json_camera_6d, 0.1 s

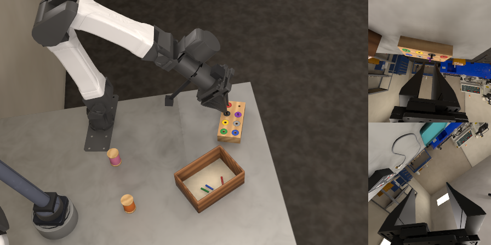R -65 419 800, 97 -14 18, -17 -97 17, 75. L 103 -43 1222, 75 51 42, 21 -79 57, 22. Camera 1009, -8 -61 -79
{"right": {"position": [-0.065, 0.419, 0.800], "rotation": [-0.154, 0.200, 0.968, -0.169, -0.970, 0.173], "gripper": 0.075}, "left": {"position": [0.103, -0.043, 1.222], "rotation": [-0.625, 0.344, 0.700, 0.208, -0.791, 0.575], "gripper": 0.022}}

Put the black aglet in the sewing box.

{"right": {"position": [-0.065, 0.419, 0.800], "rotation": [-0.154, 0.200, 0.968, -0.170, -0.970, 0.173], "gripper": 0.075}, "left": {"position": [0.104, -0.041, 1.225], "rotation": [-0.625, 0.345, 0.701, 0.208, -0.791, 0.575], "gripper": 0.022}}
